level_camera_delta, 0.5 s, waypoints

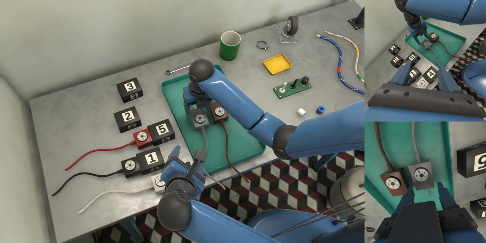R 47 968 580, -2 100 5, -96 -1 -27, 62. L 9 781 306, 11 67 74, 78 40 -49, 68. Camera 1033, 0 88 48, 100 0 0

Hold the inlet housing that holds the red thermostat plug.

R479481486491533511515 L500500500499499500500
